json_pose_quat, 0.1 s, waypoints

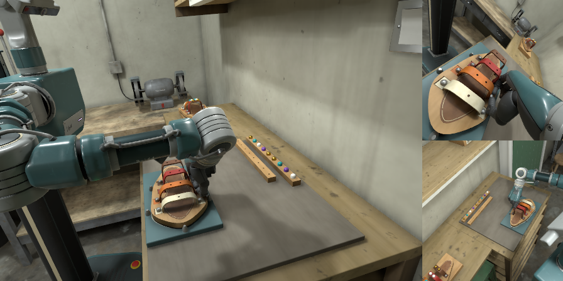R 513 -256 41, 2 0 -100, -33 94 0, 0, tips 18 35 106, 19 56 107, 7 45 63, -10 43 56, -22 41 51. Base. Camera 559 -780 415, -1 91 -41, 100 -3 -8
{"arm": {"position": [0.513, -0.256, 0.041], "rotation": [0.008, -0.169, 0.986, 0.001], "gripper": 0.000, "thumb": [0.018, 0.035, 0.106], "index": [0.019, 0.056, 0.107], "middle": [0.007, 0.045, 0.063], "ring": [-0.010, 0.043, 0.056], "little": [-0.022, 0.041, 0.051]}, "base": [0.000, 0.000, 0.000]}

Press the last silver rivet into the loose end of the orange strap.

{"arm": {"position": [0.511, -0.257, 0.044], "rotation": [0.004, -0.169, 0.986, -0.001], "gripper": 0.005, "thumb": [0.018, 0.032, 0.106], "index": [0.018, 0.059, 0.107]}}
